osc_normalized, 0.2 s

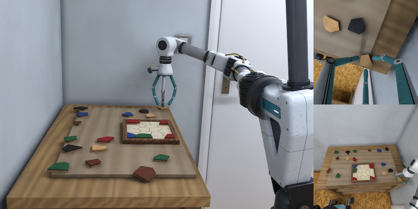R 310 -772 44, 0 0 -100, -20 -98 0, 49, tips 0 -31 199, 27 15 199, -26 15 199. Base. Camera 546 906 476, -12 -96 -25, -99 11 4

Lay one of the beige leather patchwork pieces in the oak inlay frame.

[-0.012, 0.003, -0.035, 0.000, 0.000, 0.000, 0.45, 0.000, 0.000, 0.000, 0.000, 0.000, 0.000, 0.000, 0.000, 0.000, 0.000, 0.000, 0.000]
